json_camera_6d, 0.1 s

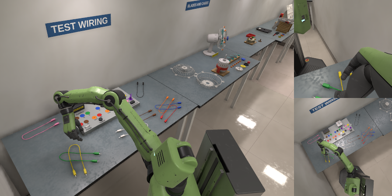R -341 198 1025, 36 72 59, 1 63 -77, 14, tips 15 26 124, 15 68 125, 6 43 74, -10 40 66. Base. Camera 957, 9 -79 -61
{"arm": {"position": [-0.341, 0.198, 1.025], "rotation": [0.932, -0.284, -0.225, 0.005, 0.632, -0.775], "gripper": 0.014, "thumb": [0.015, 0.026, 0.124], "index": [0.015, 0.068, 0.125], "middle": [0.006, 0.043, 0.074], "ring": [-0.010, 0.040, 0.066]}, "base": [0.000, 0.000, 0.000]}

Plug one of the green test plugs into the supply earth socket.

{"arm": {"position": [-0.343, 0.234, 1.055], "rotation": [0.907, -0.318, -0.278, -0.011, 0.640, -0.768], "gripper": 0.015, "thumb": [0.015, 0.026, 0.124], "index": [0.015, 0.068, 0.125], "middle": [0.006, 0.044, 0.074], "ring": [-0.010, 0.041, 0.065]}, "base": [0.000, 0.000, 0.000]}
